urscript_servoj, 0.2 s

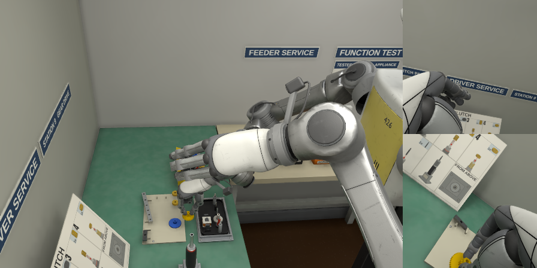R joints 44 32 -69 104 12 -73 75, 631 -45 899, 6 1 -100, 99 13 6, 0, tips 17 38 134, 17 61 135, 7 48 68, -11 47 60. L joints 45 75 -6 135 68 -79 105, 586 266 1394, 34 -66 -67, -90 -43 -3, 104, tips 9 10 133, 25 -112 135, 7 -113 135, -11 -113 131. Torso joints 833. Camera 600 762 1776, 0 -83 -56, -100 -2 4
servoj([0.7618, 0.5559, -1.2104, 1.8101, 0.2105, -1.2782, 1.3123]) # right
rq_move(255) # right
set_thumb([0.017, 0.038, 0.134]) # right
set_index([0.017, 0.061, 0.135]) # right
set_middle([0.007, 0.048, 0.068]) # right
set_ring([-0.011, 0.047, 0.060]) # right
servoj([0.7873, 1.3044, -0.1124, 2.3533, 1.1929, -1.3812, 1.8331]) # left
rq_move(0) # left
set_thumb([0.009, 0.010, 0.133]) # left
set_index([0.025, -0.112, 0.135]) # left
set_middle([0.007, -0.113, 0.135]) # left
set_ring([-0.011, -0.113, 0.131]) # left
set_torso([0.833])

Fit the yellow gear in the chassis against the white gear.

servoj([0.6839, 0.6495, -1.2202, 1.9823, 0.1646, -1.3354, 1.3401]) # right
rq_move(254) # right
set_thumb([0.017, 0.045, 0.131]) # right
set_index([0.018, 0.054, 0.132]) # right
servoj([0.7899, 1.3053, -0.1129, 2.3502, 1.1950, -1.3822, 1.8313]) # left
set_torso([0.832])
